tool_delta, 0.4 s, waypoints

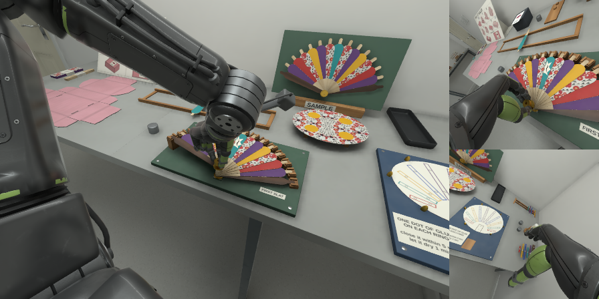R 557 89 34, 0 100 0, 58 0 82, 96, tips 15 -12 123, 21 106 124, 4 106 125, -13 107 122, -28 104 102. L -14 318 348, 0 100 0, 42 0 -91, 12, tips 15 -33 124, 24 -59 126, 6 -60 126, -10 -43 56, -22 -42 51. Base. Head 35 40. Camera 1251, 0 64 77, 100 0 0

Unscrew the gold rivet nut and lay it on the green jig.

R500500500 L499499501499499398488t502485496i498508498m500508497r500500500l500500500 B500500500
